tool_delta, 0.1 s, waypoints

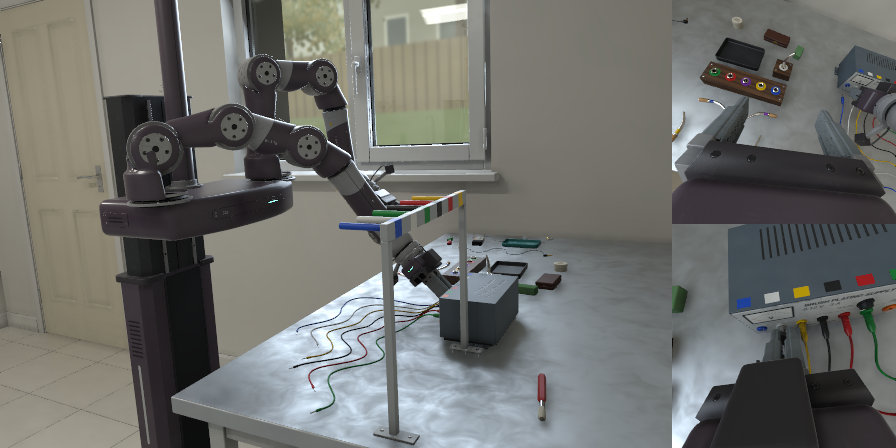R 239 407 1235, 63 69 -35, -49 0 -87, 9. L 179 283 1514, 72 61 -32, -38 -3 -92, 94. Base. Camera 1243, -1 18 98, 100 6 0

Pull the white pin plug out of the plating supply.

R496502496499499500491 L500500500 B501500500
